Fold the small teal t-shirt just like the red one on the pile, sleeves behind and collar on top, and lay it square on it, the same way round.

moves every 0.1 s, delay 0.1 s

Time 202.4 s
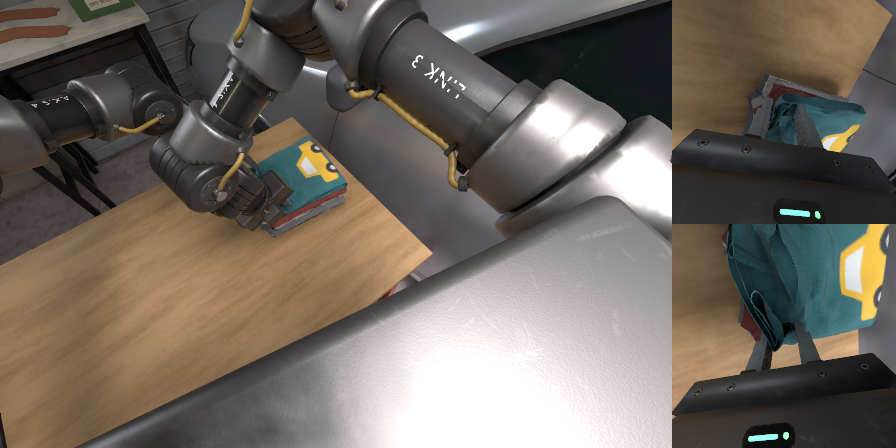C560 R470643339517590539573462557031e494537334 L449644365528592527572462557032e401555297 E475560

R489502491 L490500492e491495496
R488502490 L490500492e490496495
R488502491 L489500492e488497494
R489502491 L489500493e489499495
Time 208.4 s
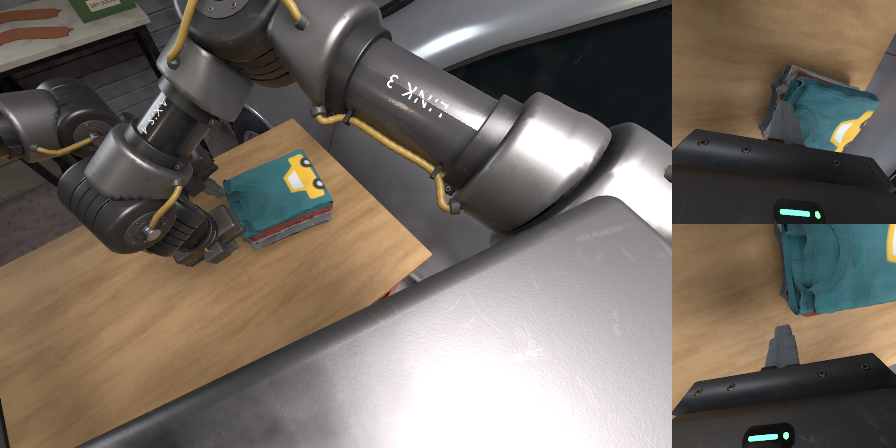C560 R449640317508595529583478550000e483537323 L435641350530593523580462547000e384550287 E475560

R496504502500504500500 L487498498500503500500
R495504502500504500500e499510500 L488498498500504500500
R496503502500503500500e500509501 L490498498500503500500
R497502502500502500500e500508501 L492498499499502500500
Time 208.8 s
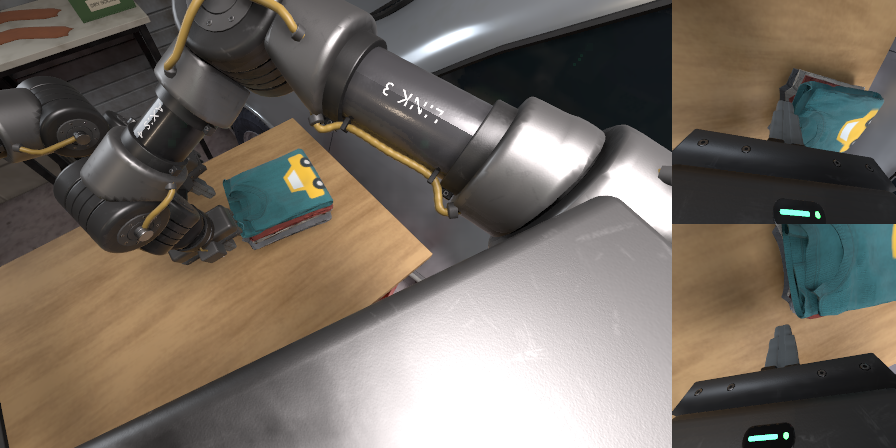C560 R447641317510595529586478546000e483539322 L431640349531592522582462544000e381549285 E475560

Re500504501 L496498500500501500500
L499499500500501500500
hold
L500500500
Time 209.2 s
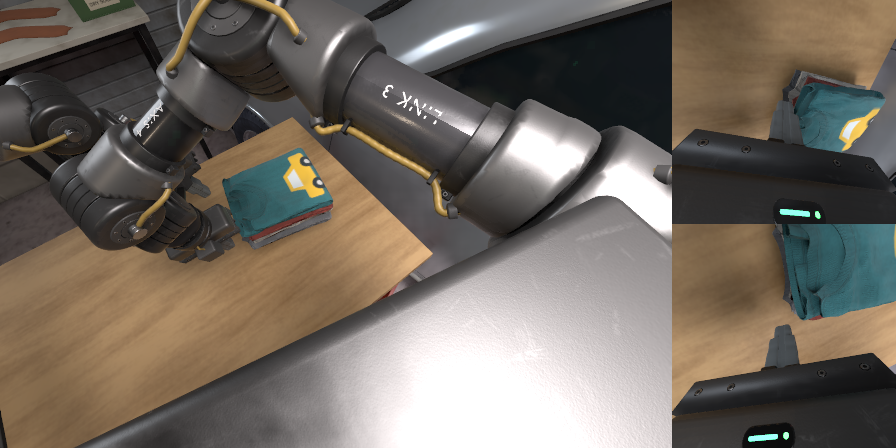C560 R447641318510595528586478546000e483540322 L429639349532592521582462543000e380548284 E475560

hold
R500502501 L500502501
R499505502500501500500 L500505504
R497509504499502500500 L500511507499501501500
R496513506498502499500 L501516509499502501500
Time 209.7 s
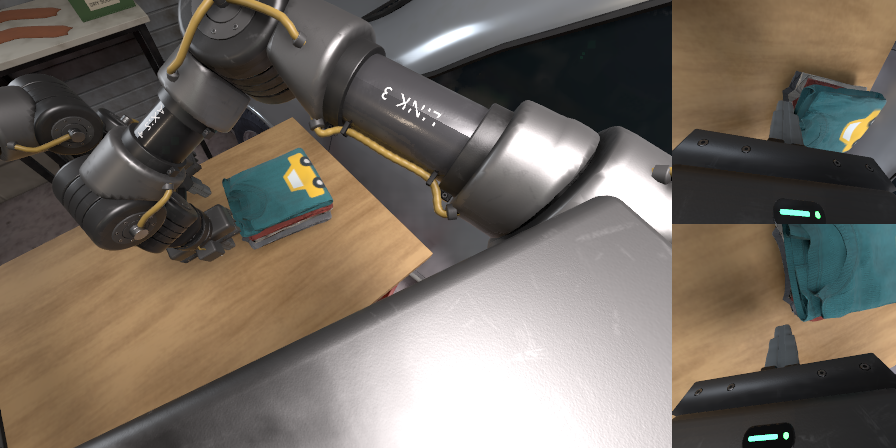C560 R446643319510595528587478545000e483542323 L429641350532593520582463543000e382550286 E475560

R496517508498502499500e500517502 L501519511
R497518508498502499500e500520502 L502520510500502501500
R498518506498503499500e500521503 L502520509
R499517505498503499500e500519501 L503519508500502501500
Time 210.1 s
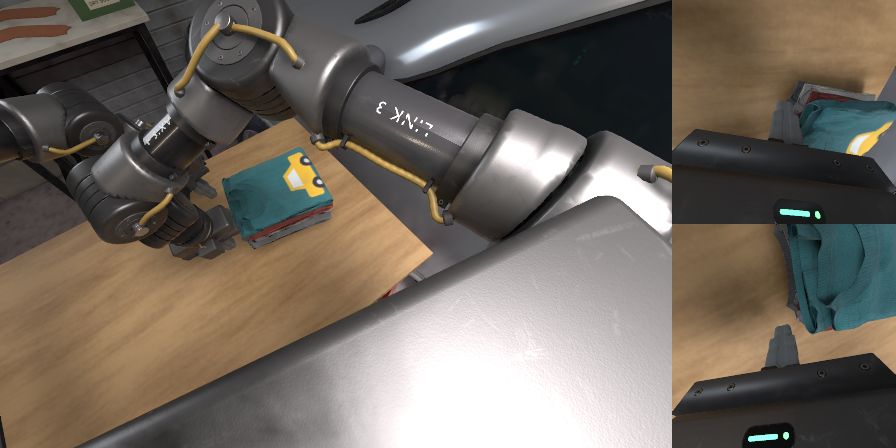C560 R445649321513596525588477543000e483549323 L430649354531593519584464541000e387555289 E475560

R500519504e501519500 L504521506499502501500
R502519505499502500500 L505520506
R503518504499502500500 L505519505500501501500
R503514504499502500500 L504515503500501501500
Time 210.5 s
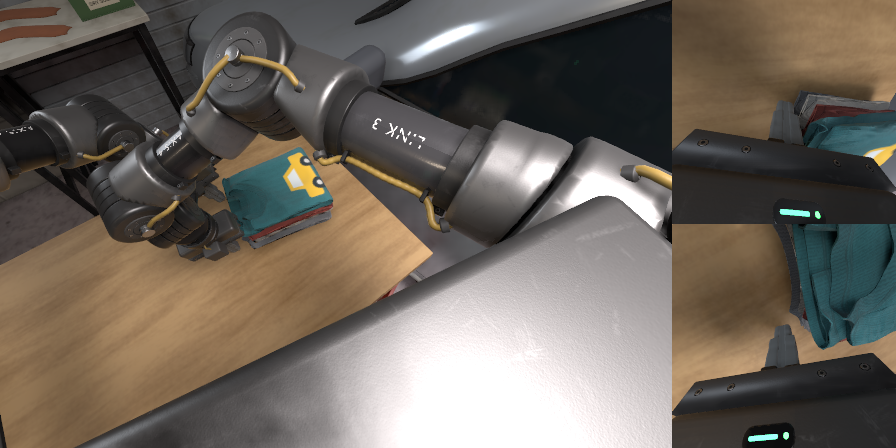C560 R445656323514596523589477540000e483554323 L431656356531594517585465539000e392559292 E475560

R502509501 L503509502500501501500
L501504500
hold
hold
